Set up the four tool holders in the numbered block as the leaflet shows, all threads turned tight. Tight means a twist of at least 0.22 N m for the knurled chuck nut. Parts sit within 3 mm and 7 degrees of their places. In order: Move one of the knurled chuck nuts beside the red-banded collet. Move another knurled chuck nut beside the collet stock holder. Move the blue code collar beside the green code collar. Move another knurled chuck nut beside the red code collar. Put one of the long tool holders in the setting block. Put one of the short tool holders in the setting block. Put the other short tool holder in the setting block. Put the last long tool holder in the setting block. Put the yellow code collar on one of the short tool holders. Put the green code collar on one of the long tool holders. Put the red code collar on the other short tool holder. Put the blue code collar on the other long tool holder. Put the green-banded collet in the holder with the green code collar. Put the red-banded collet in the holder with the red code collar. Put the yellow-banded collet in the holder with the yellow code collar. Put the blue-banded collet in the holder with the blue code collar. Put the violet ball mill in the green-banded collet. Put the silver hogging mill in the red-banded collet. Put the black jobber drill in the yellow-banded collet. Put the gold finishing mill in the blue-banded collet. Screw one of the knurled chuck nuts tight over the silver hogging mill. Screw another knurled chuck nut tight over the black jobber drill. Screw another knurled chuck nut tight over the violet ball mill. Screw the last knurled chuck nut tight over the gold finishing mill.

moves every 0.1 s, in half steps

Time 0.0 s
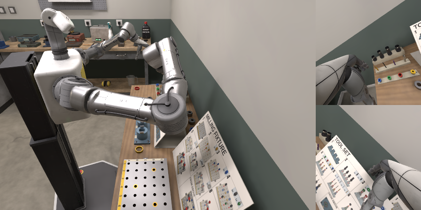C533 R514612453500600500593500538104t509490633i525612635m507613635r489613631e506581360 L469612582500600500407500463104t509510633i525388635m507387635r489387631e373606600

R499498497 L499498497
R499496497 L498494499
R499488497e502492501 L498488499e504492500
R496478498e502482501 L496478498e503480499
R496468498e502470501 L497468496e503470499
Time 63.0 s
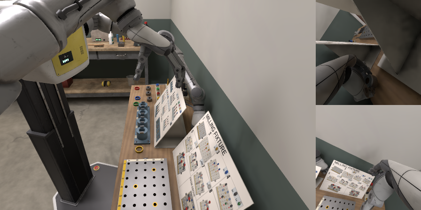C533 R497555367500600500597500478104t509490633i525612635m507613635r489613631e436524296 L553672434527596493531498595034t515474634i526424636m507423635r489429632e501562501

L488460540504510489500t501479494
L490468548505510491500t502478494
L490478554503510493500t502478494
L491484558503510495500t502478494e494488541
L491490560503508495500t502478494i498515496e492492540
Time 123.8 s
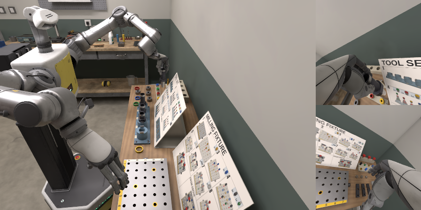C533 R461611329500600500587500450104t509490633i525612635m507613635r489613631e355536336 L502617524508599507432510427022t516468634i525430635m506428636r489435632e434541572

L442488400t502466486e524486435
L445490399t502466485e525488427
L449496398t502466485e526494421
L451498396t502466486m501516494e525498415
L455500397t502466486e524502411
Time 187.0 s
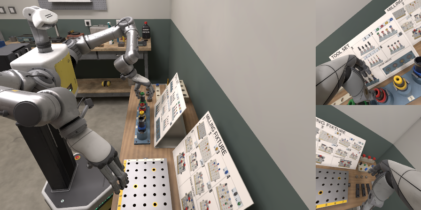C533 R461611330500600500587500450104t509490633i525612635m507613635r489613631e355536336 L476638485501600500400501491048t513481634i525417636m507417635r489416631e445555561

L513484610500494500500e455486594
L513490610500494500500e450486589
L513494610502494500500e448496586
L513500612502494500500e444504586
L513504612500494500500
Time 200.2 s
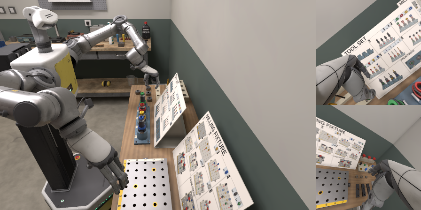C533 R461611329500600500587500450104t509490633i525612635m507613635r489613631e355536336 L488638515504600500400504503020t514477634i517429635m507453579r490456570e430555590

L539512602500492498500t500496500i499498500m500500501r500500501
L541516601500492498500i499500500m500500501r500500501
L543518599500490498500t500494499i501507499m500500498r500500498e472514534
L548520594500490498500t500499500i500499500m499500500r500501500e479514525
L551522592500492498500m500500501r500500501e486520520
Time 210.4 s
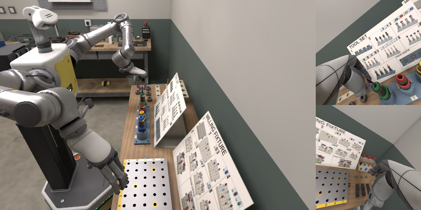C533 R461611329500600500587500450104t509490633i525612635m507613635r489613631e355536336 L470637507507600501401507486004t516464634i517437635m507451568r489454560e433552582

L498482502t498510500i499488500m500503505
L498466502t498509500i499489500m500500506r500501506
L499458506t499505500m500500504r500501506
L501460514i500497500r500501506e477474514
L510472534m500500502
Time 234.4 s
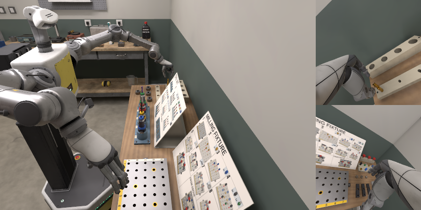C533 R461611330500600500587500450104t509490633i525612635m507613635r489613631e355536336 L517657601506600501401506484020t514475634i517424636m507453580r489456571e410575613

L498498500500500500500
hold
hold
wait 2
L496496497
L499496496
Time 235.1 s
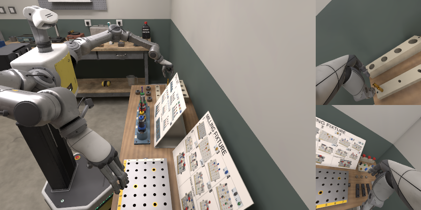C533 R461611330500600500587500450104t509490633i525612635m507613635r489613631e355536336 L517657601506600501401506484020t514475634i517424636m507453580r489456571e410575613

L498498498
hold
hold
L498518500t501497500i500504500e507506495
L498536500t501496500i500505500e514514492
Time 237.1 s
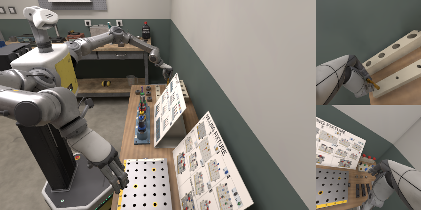C533 R461611330500600500587500450104t509490633i525612635m507613635r489613631e355536336 L517663601506600501401506484001t516464634i518441635m507453576r489456567e412578612

L497428495t501486496i502513495m500500497r500500497
L494428489500502500500t501486496m500500497r500499497
L489438461500504500500t501486496m500500497r500499497
L483450434500506500500t501486496m500500497r500499497
L477462411500506502500t501486496m500500497r500499497e506460487
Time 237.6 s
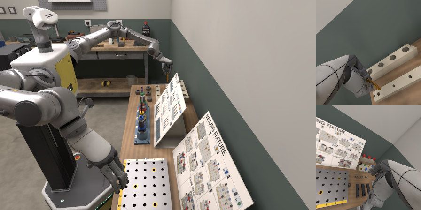C533 R461611330500600500587500450104t509490633i525612635m507613635r489613631e355536336 L515647591506600501401507487001t516464634i518441635m507452571r489455562e409569612

L473470398500508502500t501486496m500500497e511462484
L472474392500508500500t501486496m500499497r500499499e515468482
L472478392500508500500t501486496r500499499e520474479
L473478392498508502500t501486496e525478476
L472480394498508502500t501486495
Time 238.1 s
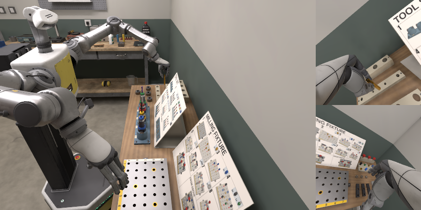C533 R461611330500600500587500450104t509490633i525612635m507613635r489613631e355536336 L508642566506600501400506493001t516464634i518441635m507451568r489454560e412560608

L471480391500508502500t501486495
L470482393500508502500t501486495
L471478391500508500500t501486496
L470480393500508500500t501486496e540480458
L470480393500508500500t501486496e543478453
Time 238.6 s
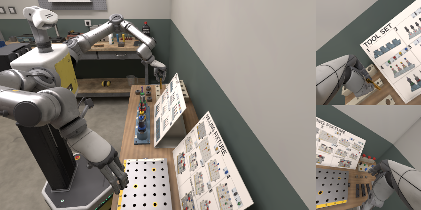C533 R461611329500600500587500450104t509490633i525612635m507613635r489613631e355536336 L500637535506600500400506501001t516464634i518441635m507451568r489454560e420555600

L470480393500508500500t501486496e544482449
L470478393498508502500t501486496e542484447
L470480395498508502500t501486495
L470480395500508500500t501486495
L470480395500508500500t501486495
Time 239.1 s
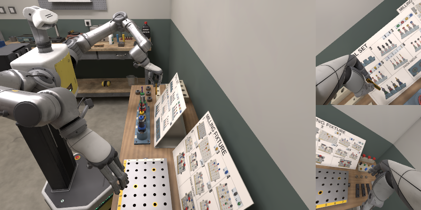C533 R461611329500600500587500450104t509490633i525612635m507613635r489613631e355536336 L493632506506600500401506508001t516464634i518441635m507451568r489454560e431550585

L470480395500508500500t501486496
L468480395500508500500t501486496
L470480395498508500500t501486496e535482417
L470480395498508500500t501486496e531482414
L468480395500508500500t501486495
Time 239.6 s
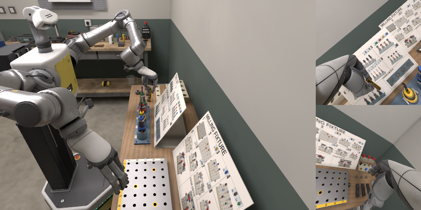C533 R461611329500600500587500450104t509490633i525612635m507613635r489613631e355536336 L485627478506600499401506515001t516464634i518441635m507451568r489454560e440545565

L468480395500508500500t501486495
L468482395498508500500t501486495
L470484395498508500500t501486496
L469486397498506500500t501486496
L472492406498506500500t501486496
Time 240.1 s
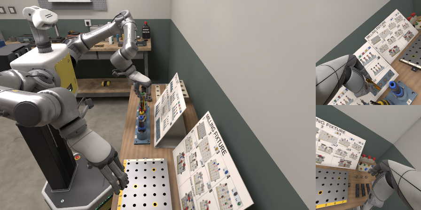C533 R461611329500600500587500450104t509490633i525612635m507613635r489613631e355536336 L477623450505600499402506521001t516464634i518441635m507451568r489454560e445544541

L476500427498506500500t501486496
L484508451t501486495
L490506478t501486495
L495502495t501486495
L497498504500502498500t501486496
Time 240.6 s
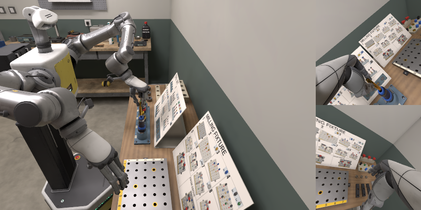C533 R461611329500600500587500450104t509490633i525612635m507613635r489613631e355536336 L474625441505600498403506523001t516464634i518441635m507451568r489454560e446545530

Lt501486496
Lt501486496
Lt501486495
L498498502t501486495
L497498504t501486495
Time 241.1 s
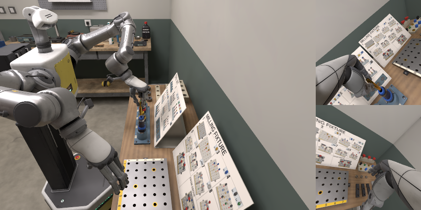C533 R461611329500600500587500450104t509490633i525612635m507613635r489613631e355536336 L474625441506600499403506524001t516464634i518441635m507451568r489454560e446545530

Lt501486496
L497498504t501486496
Lt501486496
Lt501486495
Lt501486495
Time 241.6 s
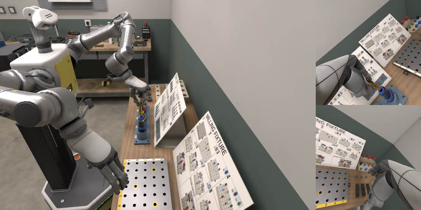C533 R461611329500600500587500450104t509490633i525612635m507613635r489613631e355536336 L474625441506600499403506524001t516464634i518441635m507451568r489454560e446545531

L497502504t501486495
L497508504t501486496
L498514502t501486496
L498516502t501486496
L498514502t501486495
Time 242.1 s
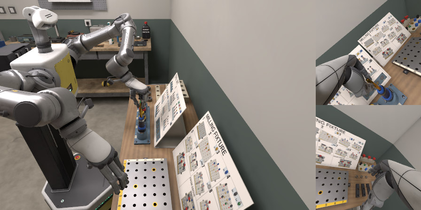C533 R461611329500600500587500450104t509490633i525612635m507613635r489613631e355536336 L474628442506600499403506524001t516464634i518441635m507451568r489454560e447546530

Lt501486495
Lt501486495
Lt501486496
Lt501486496
L498504502t501486496
L498516502t501486495
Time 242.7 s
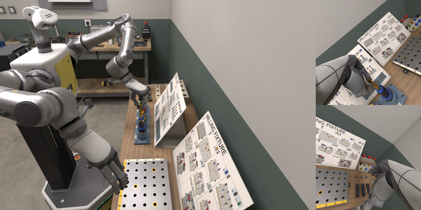C533 R461611329500600500587500450104t509490633i525612635m507613635r489613631e355536336 L474630441506600499403506524001t516464634i518441635m507451568r489454560e447547530

L498524502t501486495
L498528502t501486495
L498524502t501486496
L498518502t501486496
L498508502t501486496
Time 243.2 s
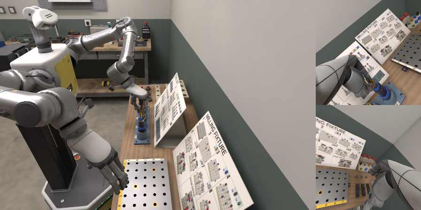C533 R461611329500600500587500450104t509490633i525612635m507613635r489613631e355536336 L474636441506600499403506524001t516464634i518441635m507451568r489454560e449551528

L498502502t501486495
Lt501486495
Lt501486495
Lt501486496
Lt500493498i501507498
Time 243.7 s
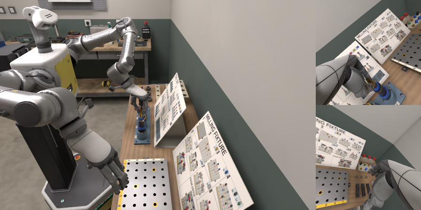C533 R461611329500600500587500450104t509490633i525612635m507613635r489613631e355536336 L474637441506600499403506524001t516464634i518441635m507451568r489454560e449551528

L498498502500498500500t500500501i500501500
Lt500501500i500499500
L498498502500498500500
Lt500500499i500499499
Lt500501499
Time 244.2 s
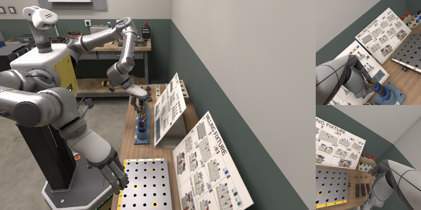C533 R461611329500600500587500450104t509490633i525612635m507613635r489613631e355536336 L474637441506600499403506523004t516466634i517439635m507451568r489454560e449551528

L497496504t499504500i499495500m500500501r500500501
L497492504t499508500i499487500m500500502r500502505
L498482502t499508500m500502507r500503507
L496468501t499505500m500501505r500503507
L498454502500502500500t500501500m500501507r500501506
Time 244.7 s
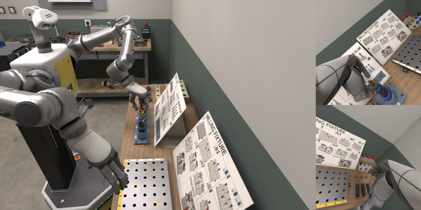C533 R461611329500600500587500450104t509490633i525612635m507613635r489613631e355536336 L474632441506600499403506523018t515474634i517426635m507453574r489457568e448549529

L498442502t500498500m500500506
L498450502r500499503
L498474502
Lm500500501r500500501
L498498502
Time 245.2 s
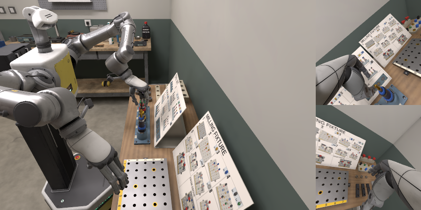C533 R461611329500600500587500450104t509490633i525612635m507613635r489613631e355536336 L474624441506600499403506523016t515472634i517426635m507453579r489456571e446545530

hold
Lt500501501i500498501m500500502
Lt498509502i501489502m499501511r500501505
Lt496522502i504476502m498486535r499499526
Lt495530500i504473500m497457550r498471553
Lt496528497i505478498m500436540r498441552
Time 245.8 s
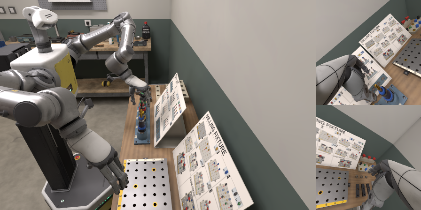C533 R461611329500600500587500450104t509490633i525612635m507613635r489613631e355536336 L474624441506600499403506523055t511493636i520403638m505440617r488454602e446545531

Li505485497r500441531
Lm502477502r501463506
Lm501492500r501481499
hold
Lr500494499
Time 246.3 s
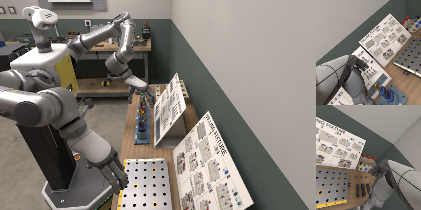C533 R461611329500600500587500450104t509490633i525612635m507613635r489613631e355536336 L474624441506600499403506523104t509510633i525388635m506388635r488389632e446545531

hold
L497496518500496500500t501493501i500506501m500504500r500503500
L492492545500486500500t502490501i500510501m500507500r500506500
L488488577500476500500t502488501i500512501m500510500r500509500
L484488601500466502500t502489500i500511500m500510500r500510500e485474552
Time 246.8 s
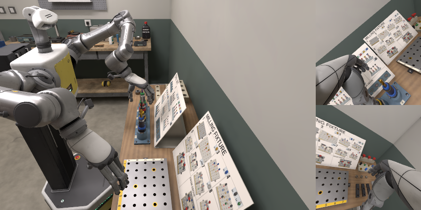C533 R461611329500600500587500450104t509490633i525612635m507613635r489613631e355536336 L473623450506600499401506514087t510500634i525398636m506395635r488394631e445542536

L482492613500460502500t502490500i500510500m500511500r500511500
L482498615502458502500t501495500i500503500m500511500r500511500
L482504615502456502500t501496500i500503500m500505500r500505500
L483508617502456502500t500499500i500499500m500499500r500504500
L481512617502458502500t500495500i500503500m500499500
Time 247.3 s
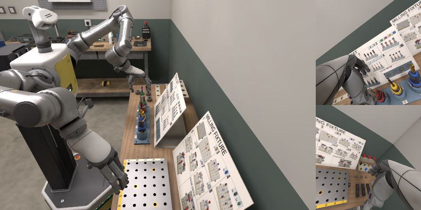C533 R461611329500600500587500450104t509490633i525612635m507613635r489613631e355536336 L470623479505600500403505478067t512490634i525407636m506406635r488406631e440538553

L479516616502458502500t500499500i500501500m500502500r500501500
L479520616502456502500t500498500i501500500m500501500r500501500e482504556
L480524614502456502500t500494500i500503500m500503500e480504555
L480528612502456502500t500501500i500501500
L480534610502458502500
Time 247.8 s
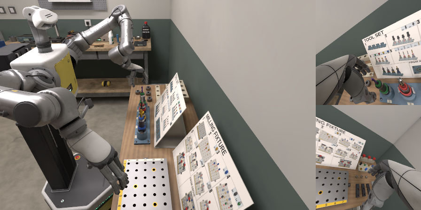C533 R461611329500600500587500450104t509490633i525612635m507613635r489613631e355536336 L465629508503600501418503443060t513485634i525409636m506408636r488408631e435540569

L480538610502458502500
L480540610500458502500
L479544608500456502500
L477548606500456502500
L480552602502458500500e479534551
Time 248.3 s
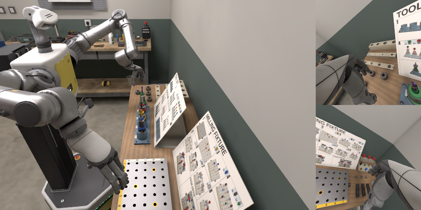C533 R461611330500600500587500450104t509490633i525612635m507613635r489613631e355536336 L461640536501600500445501416064t512489634i525409636m506409636r488408631e429548586

L480556600502458500500e477532549
L481560598500458500500e475538548
L479564596500458500500e478546543
L480568590500458500500e481546539
L481574582500460500500e486548532
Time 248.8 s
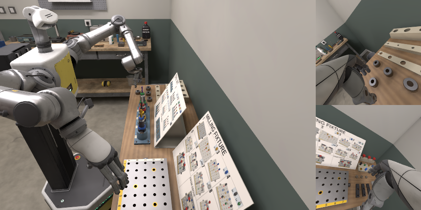C533 R461611329500600500587500450104t509490633i525612635m507613635r489613631e355536336 L457655558500600501477501403064t512489634i525409636m506409636r488408631e422558599

L484572568500464500500
L488562547500472500500
L492540525500484500500
L496518509500494500500
hold
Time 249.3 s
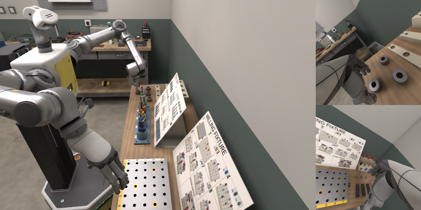C533 R461611330500600500587500450104t509490633i525612635m507613635r489613631e355536336 L454670571500600500502500400064t512489634i525409636m506409636r488408631e421567603

hold
hold
hold
L498516502t500498500i500501500m500502500r500502500
L496532499t501495500i500505500m500505500r500505500
